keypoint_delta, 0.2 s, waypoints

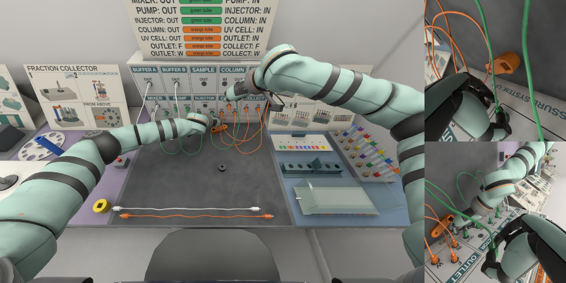R 81 293 424, 15 69 71, -98 21 1, 3, tips 15 27 90, 16 48 92, 6 38 53. L -2 472 531, -14 31 94, -90 -44 0, 11, tips 15 -23 90, 14 -56 92, 5 -36 62. Base. Head 0 46. Camera 1392, 0 78 62, 100 0 0

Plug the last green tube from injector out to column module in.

R500500500496501500505499500t501516491i503485491m500500500 L500500499504502500494497500t499496501i501504500m500500500 B500500500
